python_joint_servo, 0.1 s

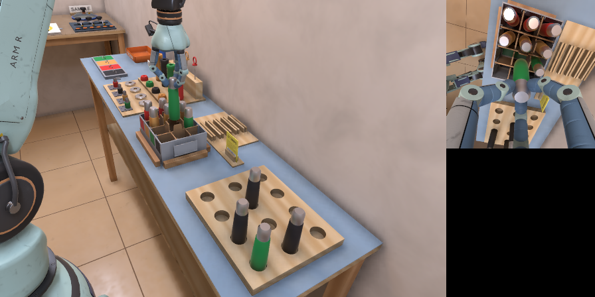R joints -15 13 91 -3 66 54, 460 125 195, 0 0 -100, 79 -61 0, 18, tips 0 -16 146, 16 9 146, -14 9 146. Torso joints 200. Base. Camera -93 -438 518, 68 47 -57, 60 -80 5
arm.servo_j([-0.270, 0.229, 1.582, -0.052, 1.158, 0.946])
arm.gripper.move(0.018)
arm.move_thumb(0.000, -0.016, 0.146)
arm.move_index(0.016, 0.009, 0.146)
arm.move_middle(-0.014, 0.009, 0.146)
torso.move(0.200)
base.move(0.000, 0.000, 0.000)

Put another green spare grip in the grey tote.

arm.servo_j([-0.269, 0.237, 1.606, -0.052, 1.127, 0.945])
arm.gripper.move(0.003)
arm.move_thumb(0.000, 0.001, 0.137)
arm.move_index(-0.007, -0.005, 0.131)
arm.move_middle(0.008, -0.003, 0.132)
